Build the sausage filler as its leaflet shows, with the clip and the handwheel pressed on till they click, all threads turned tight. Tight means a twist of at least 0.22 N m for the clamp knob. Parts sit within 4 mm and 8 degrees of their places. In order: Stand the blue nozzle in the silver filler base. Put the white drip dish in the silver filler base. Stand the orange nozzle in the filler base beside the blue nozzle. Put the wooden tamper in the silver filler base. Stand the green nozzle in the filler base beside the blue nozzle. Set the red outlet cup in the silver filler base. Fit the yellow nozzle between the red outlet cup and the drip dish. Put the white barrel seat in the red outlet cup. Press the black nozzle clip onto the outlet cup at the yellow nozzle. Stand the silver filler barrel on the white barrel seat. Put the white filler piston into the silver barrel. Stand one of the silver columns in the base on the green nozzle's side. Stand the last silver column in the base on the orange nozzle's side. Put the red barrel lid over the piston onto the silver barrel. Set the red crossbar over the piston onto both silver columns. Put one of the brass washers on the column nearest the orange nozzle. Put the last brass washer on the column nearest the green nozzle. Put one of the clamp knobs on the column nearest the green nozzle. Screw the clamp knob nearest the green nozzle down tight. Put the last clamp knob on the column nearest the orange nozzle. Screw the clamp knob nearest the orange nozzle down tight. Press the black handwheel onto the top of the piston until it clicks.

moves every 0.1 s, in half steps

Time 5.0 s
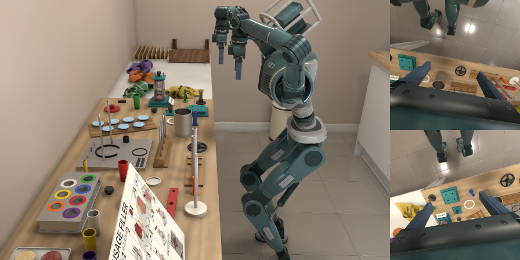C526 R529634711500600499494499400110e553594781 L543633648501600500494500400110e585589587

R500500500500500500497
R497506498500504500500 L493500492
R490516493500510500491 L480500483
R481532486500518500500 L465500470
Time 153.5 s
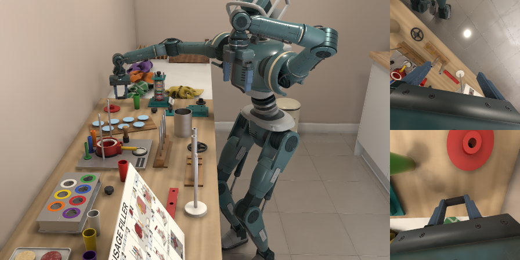C526 R395701761500600499401500486042e468634775 L533617568500600500552500414110e605581575

R509420457502530501500
R511434448500536500500e500474503
R511450444500538500500e495476496
R511460441500538500500
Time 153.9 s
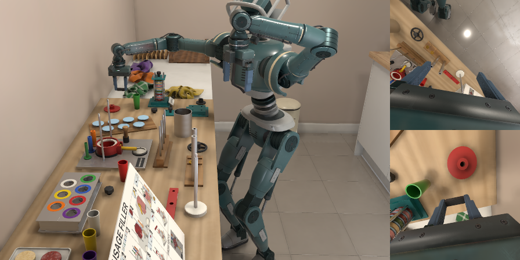C526 R397686751499600500401499511042e469628776 L533617568500600500552500414110e605581575

R511468441500538500500
R511474441498538499500
R511482444500538500500
R511488444500538500500
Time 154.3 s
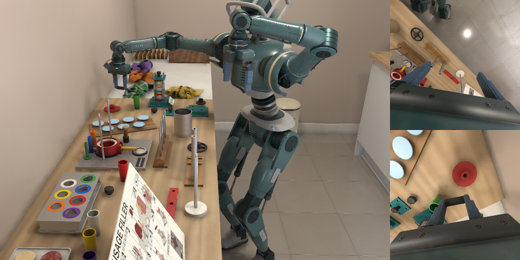C526 R400681738500600500408500538042e467627773 L533617568500600500552500414110e605581575

R511492441500538500500
R511496441500538500500
R512498447499538502500
R511498451499534502500
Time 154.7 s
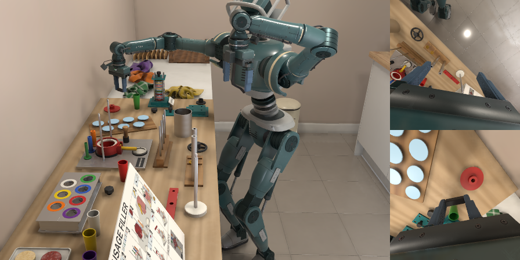C526 R402679726499600500422499563042e464626769 L533617568500600500552500414110e605581575

R507498463500524500500
R504500478498514499500
R503500490498508499500
R501500496500504500500
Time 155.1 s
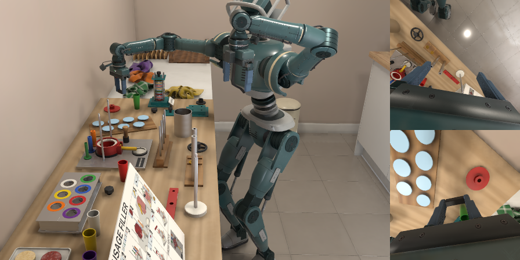C526 R403679720500600499431500572042e463626767 L533617568500600500552500414110e605581575

hold
hold
hold
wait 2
B501502502
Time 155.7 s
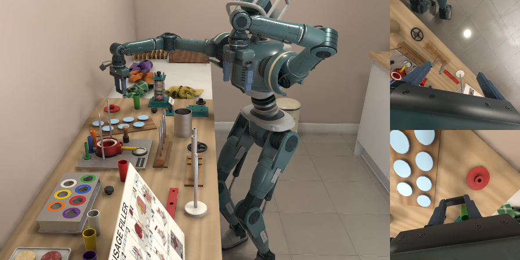C526 R403679720499600500431500572042e463626766 L533617568500600500552500414110e605581575

B505507507
R501500498 B510515515
B515523523
B518529529
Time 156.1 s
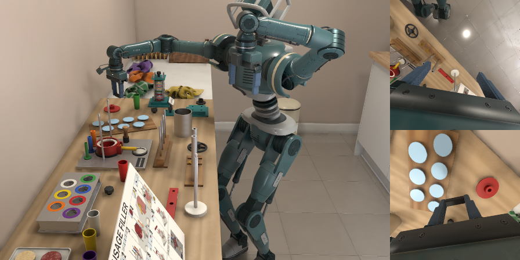C526 R402679703500600499428500569042e460626755 L539617558500600500556500417110e609581570

B521532532
B521533534
B520532533
B519530530
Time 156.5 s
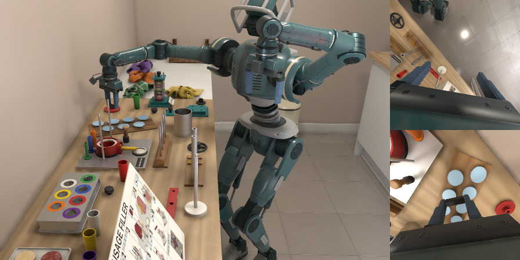C526 R402679669500600500421500561042e454626727 L552617538500600500564500423110e621581557

B516525525
B512519519
B507511511
hold
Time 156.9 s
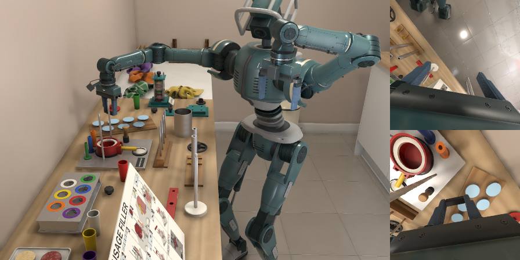C526 R403679652499600500418500557042e452626710 L560617528500600501568501426110e629581550

hold
hold
hold
hold
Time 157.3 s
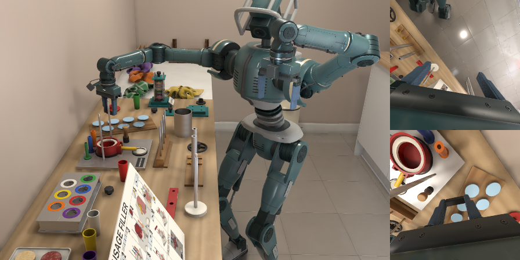C526 R403679653500600500418500558042e452626710 L559617529500600500567500426110e629581550

hold
hold
R513498492500506500500
R529494481500514500500
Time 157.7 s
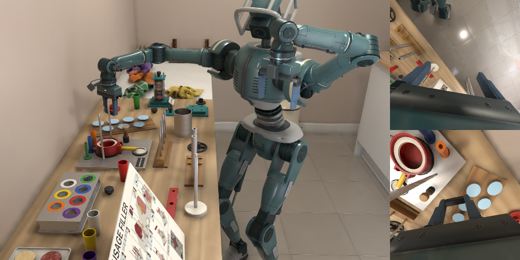C526 R405679651500600500420500560042e453626710 L559617529500600500567500426110e629581550

R545490469500522500500
R556488457500530500500
R559490449500534500500
R555492449500536500500
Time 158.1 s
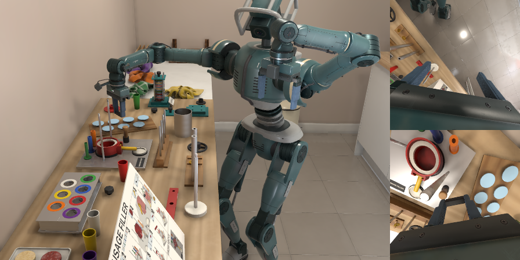C526 R416677642499600500435500576042e452626709 L560617529500600500567500426110e629581550

R546496447500538500500
R536500447498538499500
R529502447500538497500
R521500448501538498500
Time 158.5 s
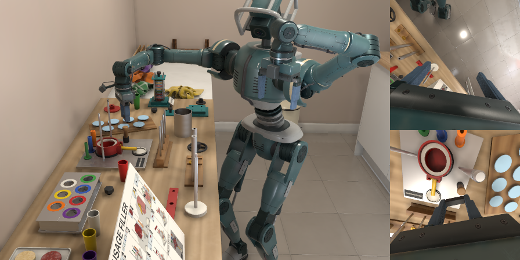C526 R424677631500600500459500591042e451626702 L559617529500600500567500426110e629581550

R508500449500536500500
R499504447499536502500
R491516449500538500500
R483530448500538500500
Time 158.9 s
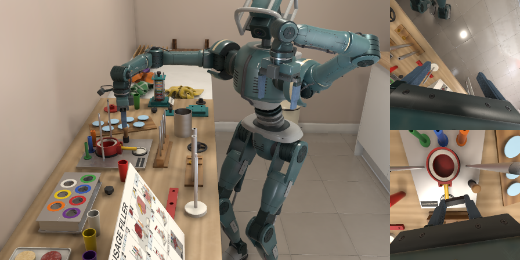C526 R423679619501600500486500599042e450626691 L560617529500600500567500426110e629581550

R476546455500532500500
R477558463499526502500
R484554478499516502500
R491540491
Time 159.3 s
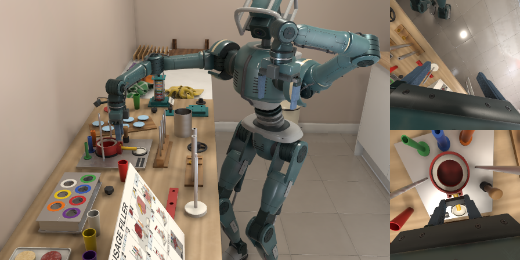C526 R419690613500600500502500600042e451631681 L559617529500600500567500426110e629581550

R497520498500502500500
hold
hold
hold
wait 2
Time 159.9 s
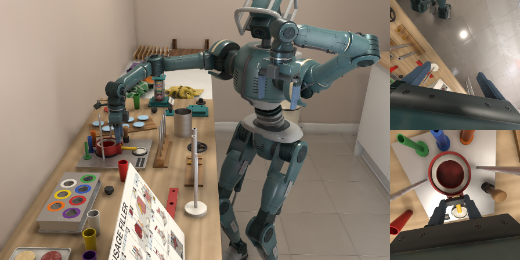C526 R419691613500600500503500600042e451632680 L560617529500600500567500426110e629581550

R500500503e499492502
hold
hold
R500500500
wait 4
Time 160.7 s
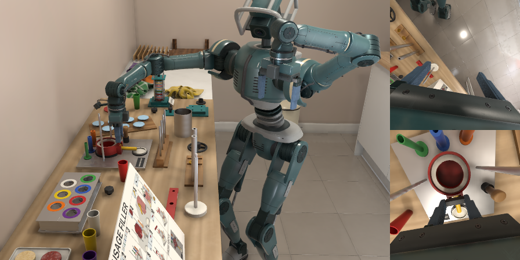C526 R419691613500600500503500600042e451631681 L560617529500600500567500426110e629581550

hold
hold
R500506500500500507500
R503512500499500512500
R503516500499498512500
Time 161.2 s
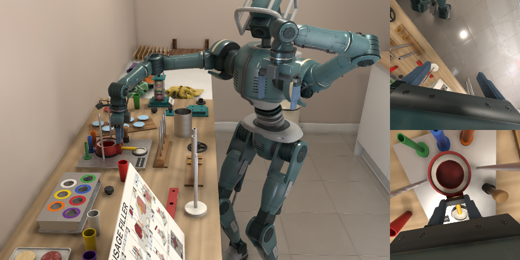C526 R419693613495600500503500600042e451631682 L560617529500600500567500426110e629581550

R502516501500498510500
R500514500
R500512500
R500514500
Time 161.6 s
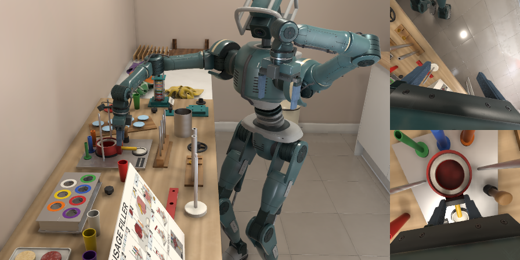C526 R419695613491600500502501600042e451632683 L560617529500600500567500426110e629581550

R500520500
R500522500500500500500
R500528500
hold
hold
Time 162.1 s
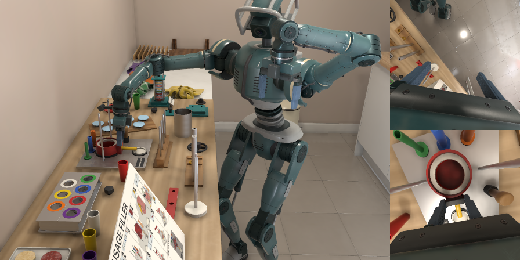C526 R419695613491600499502501600042e451633683 L560617529500600500567500426110e629581550

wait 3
R500520500
R500510500
R500502500
R500494500
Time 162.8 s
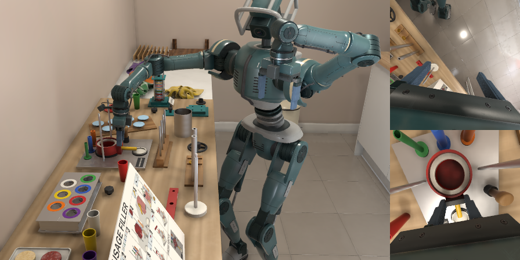C526 R419695613492600499502501600042e451633683 L560617529500600500567500426110e629581550

hold
hold
R500494497500500503500
hold
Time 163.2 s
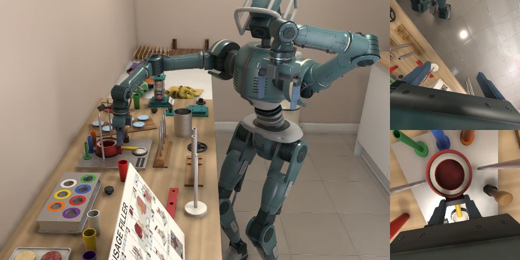C526 R419695613492600500502500600042e451632683 L559617529500600500567500426110e629581550

R500494500
hold
hold
hold
R500500500
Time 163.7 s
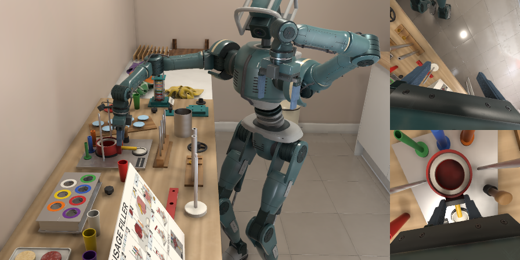C526 R419695613491600500502500600042e451632683 L559617529500600500567500426110e629581550

R500502500499500502511
hold
hold
hold
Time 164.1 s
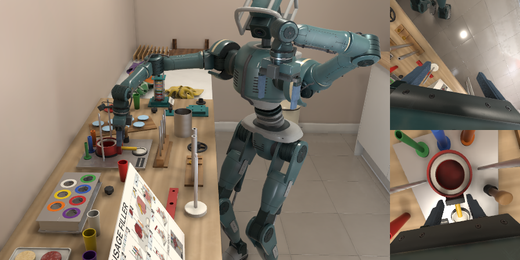C526 R419695613491600499502501600053e451632683 L560617529500600500567500426110e629581550

R500500500
R500486500
R500468500500500500484
R503448502501498498500
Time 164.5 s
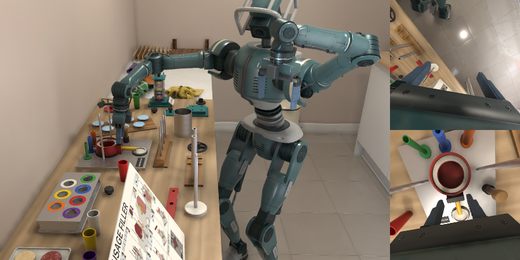C526 R420691613491600499502501600049e451631684 L559617529500600500567500426110e629581550

R510438507501496498500
R523436517501490498500
R537440527501482498532
R550436537500476497500
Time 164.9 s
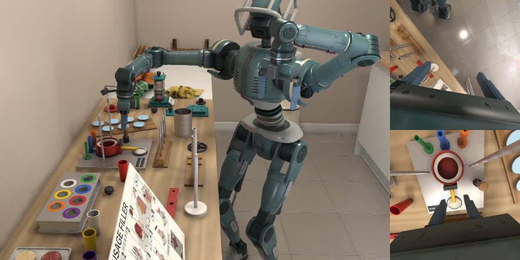C526 R426677617492600499492501600045e450626689 L559617529500600500567500426110e629581550

R558432543501472496540
R560434544501472496540
R556438539502474497540
R540454530502480497540
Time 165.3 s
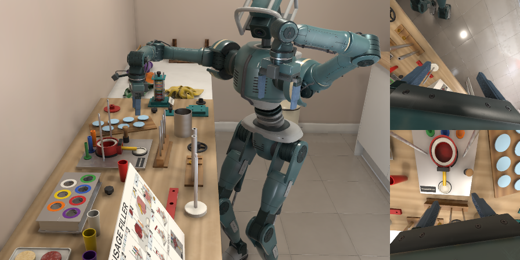C526 R438663626494600498473500596081e451621700 L560617529500600500567500426110e629581550

R526470519502488497500
R513488509501494498500
hold
hold
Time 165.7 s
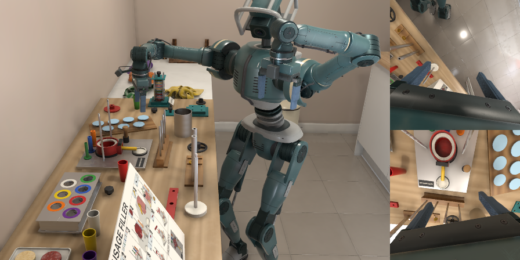C526 R440660628495600498469500595108e451620702 L560617529500600500567500426110e629581550

hold
hold
hold
R501502498
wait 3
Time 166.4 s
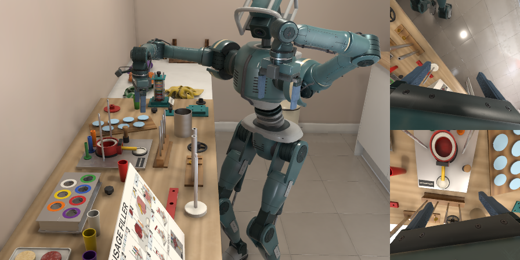C526 R440661627495600498469500595108e451620702 L560617529500600500567500426110e629581550

B497502496
B489509484
B479518469
R503496502500500500500 B471525457
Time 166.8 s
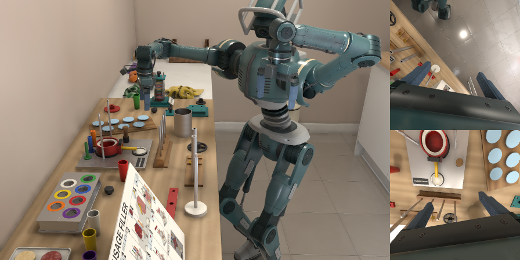C526 R446661636495600499475500597108e459620708 L559617531500600500563500422110e630581548

B468529452
B469528454
B475522463
B485512477
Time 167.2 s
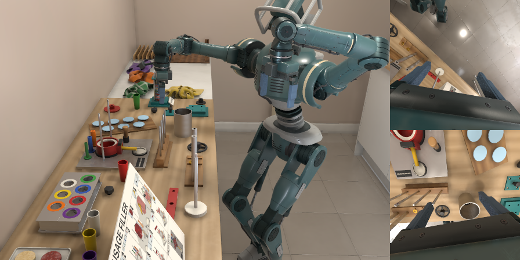C526 R461660653495600499487500599108e484620723 L560617534500600500553500415110e632581542

hold
hold
hold
R501500498
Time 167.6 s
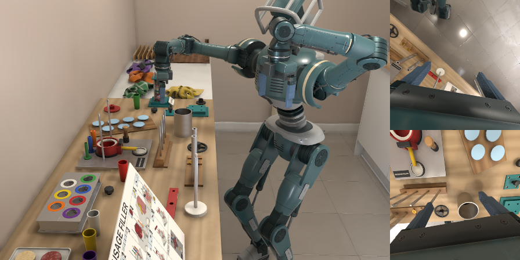C526 R461661653495600499487500599108e486620724 L559617534500600500552500415110e632581542

hold
hold
hold
R515502506500494500500
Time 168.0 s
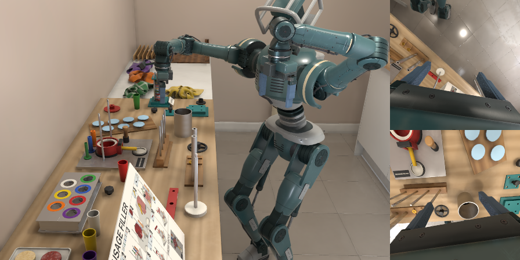C526 R461661653495600499487500599108e486620724 L559617534500600500552500415110e632581542

R534506515501486498500
R556520526501478496500
R570536534501470496500
R576552536501468496500
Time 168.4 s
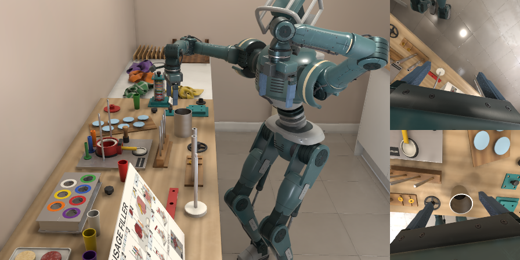C526 R474666659497600499469500595108e489622731 L559617534500600500552500415110e632581542

R571556532501470496500
R554546525501478496500
R531526515501488496500
R516514509501494498500
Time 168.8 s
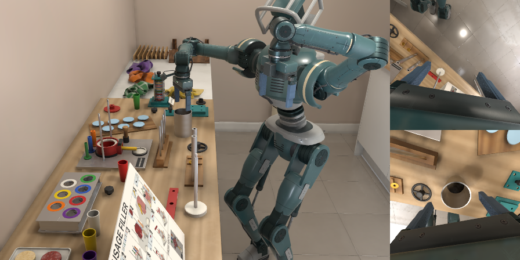C526 R483675664500600500456500590108e492626738 L559617534500600500552500415110e632581542

R508508503501496498500
hold
R500502500
hold
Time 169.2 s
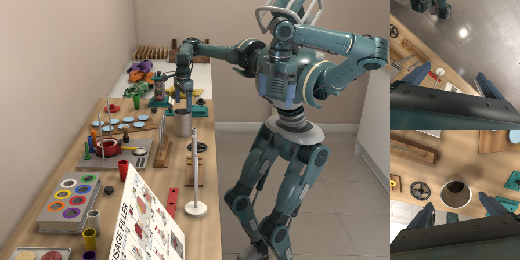C526 R484676664500600500455500589108e492626739 L559617534500600500552500415110e632581542

hold
hold
R499514502
R499532502
R500546503
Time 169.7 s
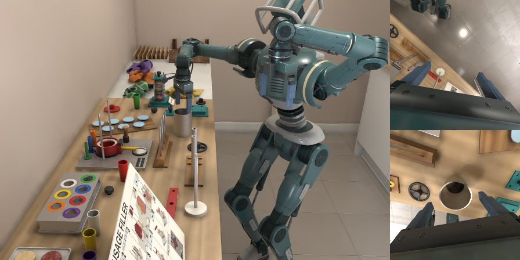C526 R484679664500600500455500589108e492627739 L559617534500600500552500415110e632581542

R500550503
R499540502
R498526499
R501514498
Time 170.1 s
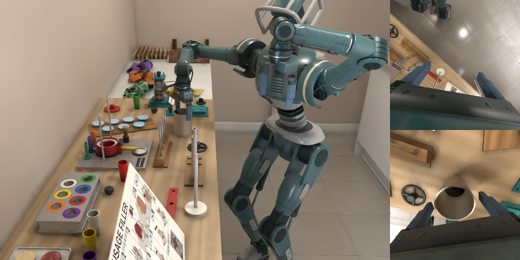C526 R484687664500600500455500589108e493630739 L559617534500600500552500415110e632581542

R500504500
hold
R500500500500500500460
R500500500500500500460
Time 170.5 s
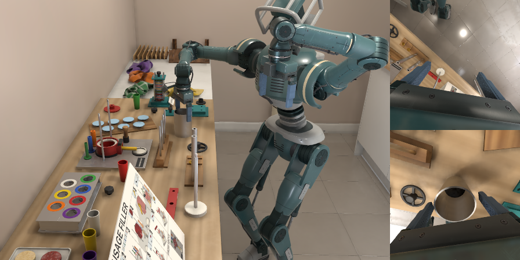C526 R484688664500600500455500589102e493630739 L559617534500600500552500415110e632581542

R500500500500500500460
R500500500500500500460
R500500500500500500460
R500500500500500500460
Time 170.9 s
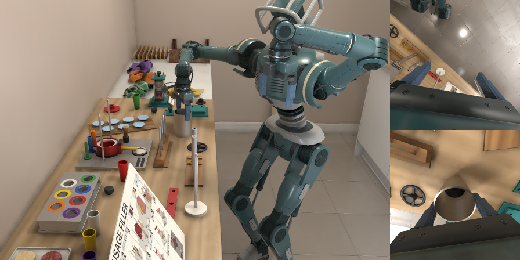C526 R484688664500600500455500589081e493630739 L559617534500600500552500415110e632581542

R500500500500500500490
R500500500500500500490
R500500500500500500490
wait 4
R500482500
R499462502e500482503
R490436507499502502500e504472508 Le500498500
